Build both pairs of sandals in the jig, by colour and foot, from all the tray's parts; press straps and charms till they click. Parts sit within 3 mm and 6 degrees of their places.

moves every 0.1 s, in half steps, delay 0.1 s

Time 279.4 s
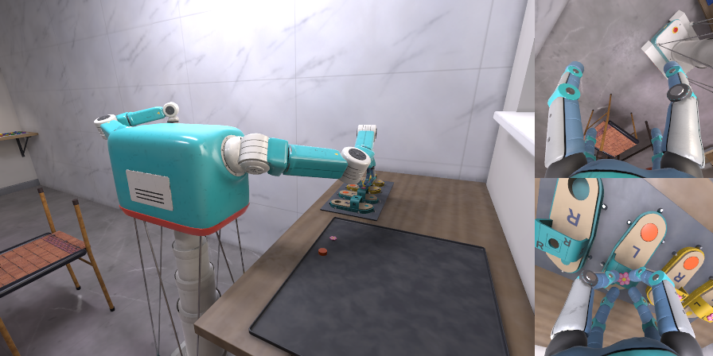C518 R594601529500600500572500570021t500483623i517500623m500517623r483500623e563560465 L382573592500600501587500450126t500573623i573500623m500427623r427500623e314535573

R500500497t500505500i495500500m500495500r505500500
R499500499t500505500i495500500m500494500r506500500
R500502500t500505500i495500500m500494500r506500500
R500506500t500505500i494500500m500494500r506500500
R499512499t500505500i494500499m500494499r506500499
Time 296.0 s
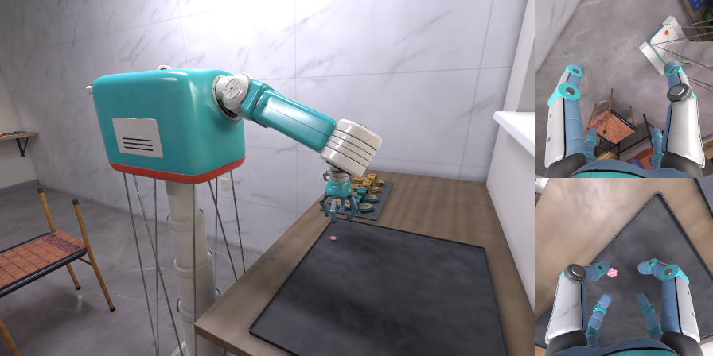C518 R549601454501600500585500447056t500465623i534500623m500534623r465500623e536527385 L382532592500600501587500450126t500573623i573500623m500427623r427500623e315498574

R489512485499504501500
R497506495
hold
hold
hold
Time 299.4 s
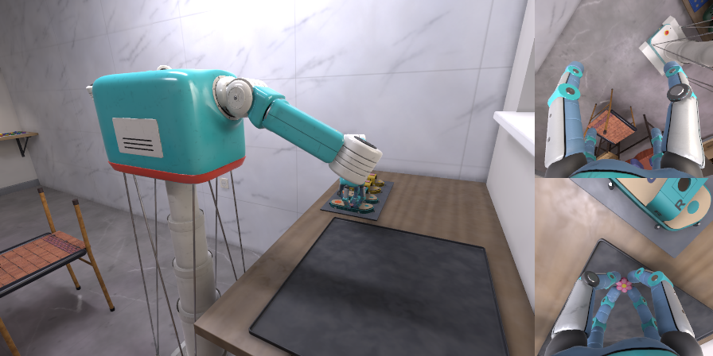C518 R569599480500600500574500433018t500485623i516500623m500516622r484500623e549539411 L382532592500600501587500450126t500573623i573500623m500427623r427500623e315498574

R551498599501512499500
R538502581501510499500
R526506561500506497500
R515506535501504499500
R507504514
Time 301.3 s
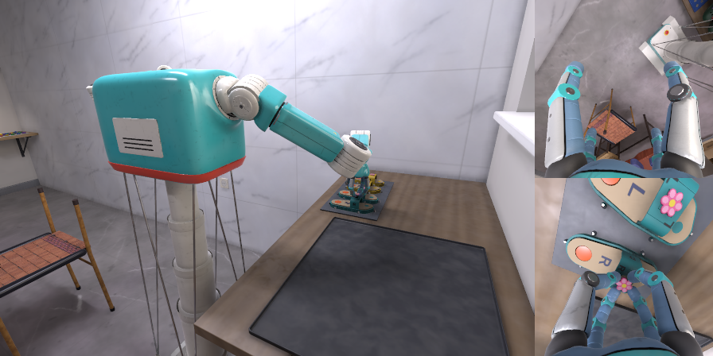C518 R581602507500600500567500426019t500485623i516500623m500516623r484500623e553545440 L382532592500600501587500450126t500573623i573500623m500427623r427500623e315498574

R499506499i495502498r505502498
Ri495502498r505502498
R500502500i495502498r505502498
Ri495502498r505502498
Ri495502498m500495498r505502498
Ri495502498r505502498
Ri495502498r505502498
Ri495502498r505502498
Ri495502498r505502498
Ri495502498r505502498
Ri495502498r505502498
Rt500503499i496502498m500496498r504502498
Rt500501500i499501500m500499500r501501500
R500498497t500499500i501500500m500501500r499500500
R500490497t500497500i502500500m500502500r498500500
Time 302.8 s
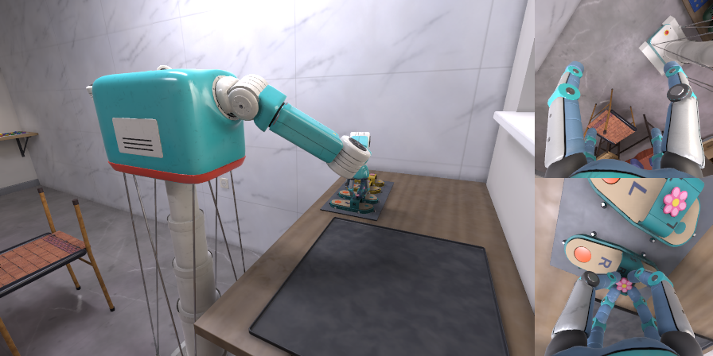C518 R581603507500600500567500426019t500485623i516500623m500517623r484500623e553546440 L382532592500600501587500450126t500573623i573500623m500427623r427500623e315498574

R499484499t500496500i503500500m500503500r497500500
R500482500t500496500i504500500m500504500r496500500
R500486500i503500500m500503500r497500500
Rt500498500
Rt500498500i502500500m500501500r498500500
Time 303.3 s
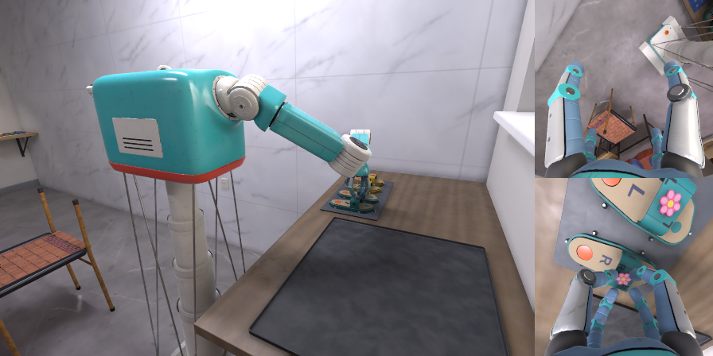C518 R581600507500600500567500426028t500480623i521500623m500521623r479500623e553545439 L382532592500600501587500450126t500573623i573500623m500427623r427500623e315498574

Rm500501500
R499496499
hold
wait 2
Rt500505500i496500500m500495500r504500500
R500500497
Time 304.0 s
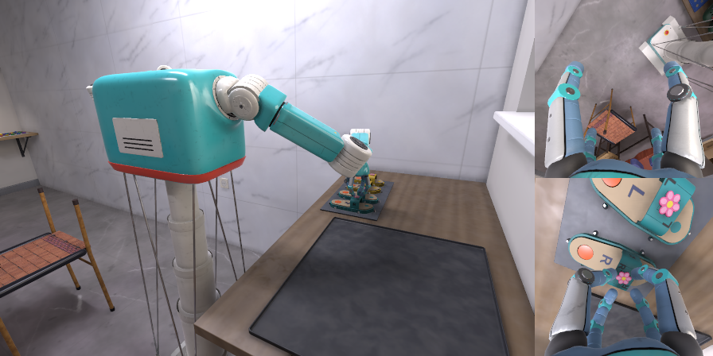C518 R581600507500600500567500426031t500478623i522500623m500522623r478500623e553545439 L382532592500600501587500450126t500573623i573500623m500427623r427500623e315498574

R500502497i496500500r504500500
Rt500505500i495500500m500495500r504500500
R499500499t500505500m500495500r504500500
R499500499i495500500m500495500r504500500
R499500499t500505500i495500500m500495500r505500500
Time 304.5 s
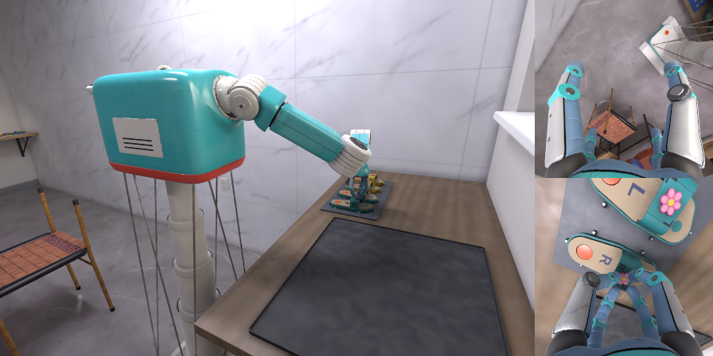C518 R581601506500600500567500426014t500487623i515500623m500514623r484500623e553545439 L382532592500600501587500450126t500573623i573500623m500427623r427500623e315498574

R500502500t500505500i495500500m500495500r505500500
R500506500t500505500i495500500m500495500r505500500
R500510500t500505500i495500500m500494500r505500500
R499518499t500505500i495500500m500494500r505500500
R499526499t500505500i495500500m500494500r505500500
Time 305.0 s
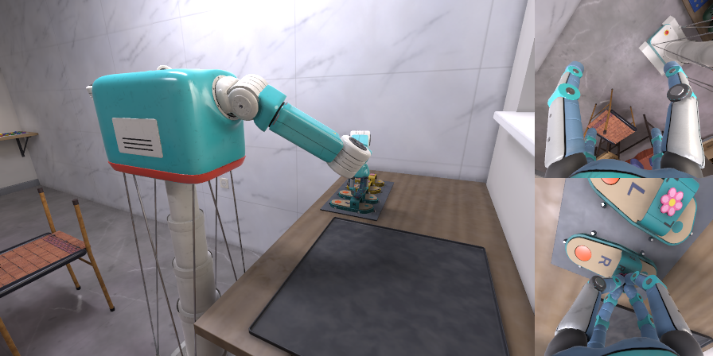C518 R581602506501600500567500426003t500493623i510500623m500509624r490500623e553545439 L382532592500600501587500450126t500573623i573500623m500427623r427500623e315498574

R497530497i494500500r506500500
R497534497i494500499m500495499r506500499
Rt500505497i492500496m500492496r507500496
Rt500511494i484500491m500484491r515500492
Rt500516490i478500485m500478485r521500486
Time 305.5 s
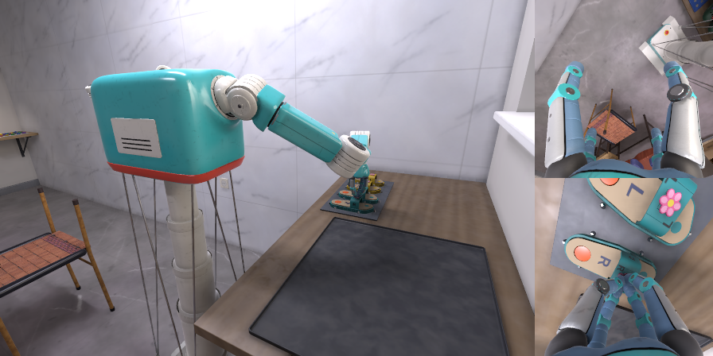C518 R582602507502600501567500426000t500495624i508500624m500506624r492500624e553546440 L381532592500600501587500450126t500573623i573500623m500427623r427500623e315498574

Rt500516490i477500485m500478485r522500486
R496532496t500515491i479500486m500479486r521500487
R496522496t500503496i491500493m500492493r508500493
R496510496t500480501i516500500m500517500r484500500
R496490499497498503500t500466501i532500500m500534500r467500500e507490498
R495464506499494501500t500467501i533500501m500535501r467500501
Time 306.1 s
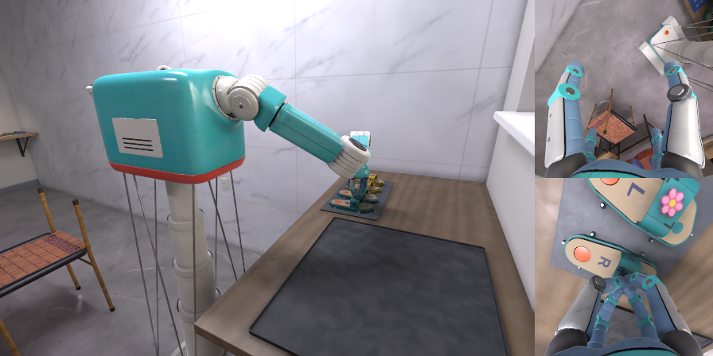C518 R581602507500600500567500426021t500482623i517500623m500516623r482500623e553545439 L382532592500600501587500450126t500573623i573500623m500427623r427500623e315498574

R496434529500482500500t500474499i526500500
R494420549500470500500t500489499i512500500
R493414574500456500500t500496500i505500500
R494412588500446500500r498500500
R492422581500450500500
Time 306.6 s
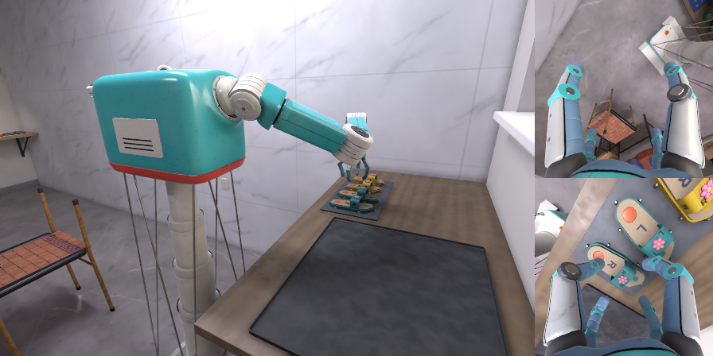C518 R580584519500600500585500447070t500458623i541500623m500541623r459500623e557539448 L382532592500600501587500450126t500573623i573500623m500427623r427500623e315498574

R492436560500462500500
R496460534500478500500
R498482514500490500500
R499494504
hold
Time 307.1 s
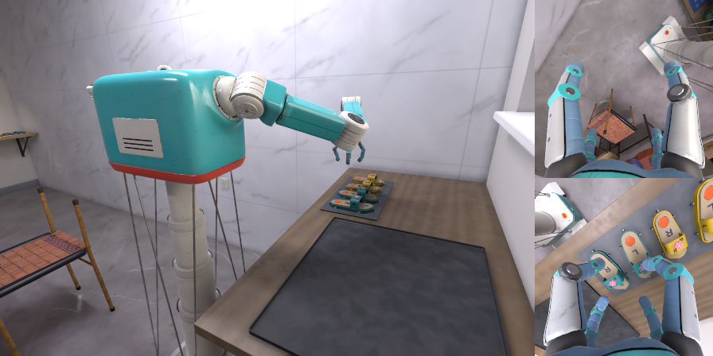C518 R578573531500600500595500470070t500458623i541500623m500542623r458500623e558532462 L382532592500600501587500450126t500573623i573500623m500427623r427500623e315498574

R499498499500500500500
hold
hold
hold
hold
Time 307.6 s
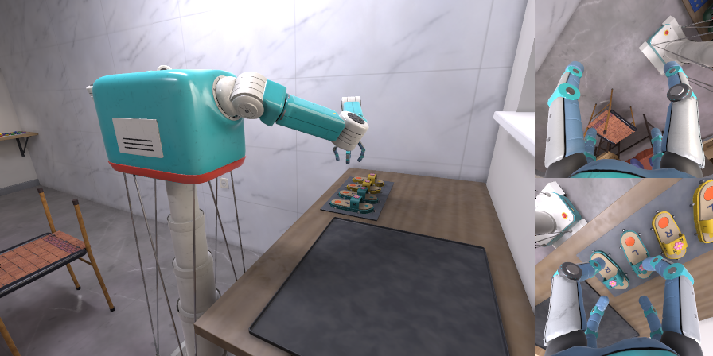C518 R578573531500600500595500470070t500458623i541500623m500542623r458500623e558532462 L382532592500600501587500450126t500573623i573500623m500427623r427500623e315498574

hold
hold
hold
hold
hold
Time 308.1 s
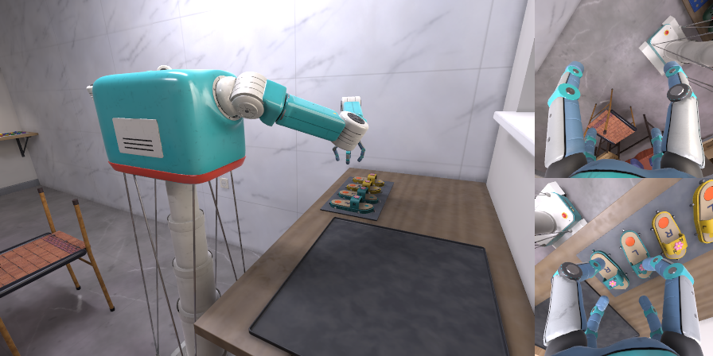C518 R578573531500600500595500470070t500458623i541500623m500542623r458500623e558532462 L382532592500600501587500450126t500573623i573500623m500427623r427500623e315498574

done
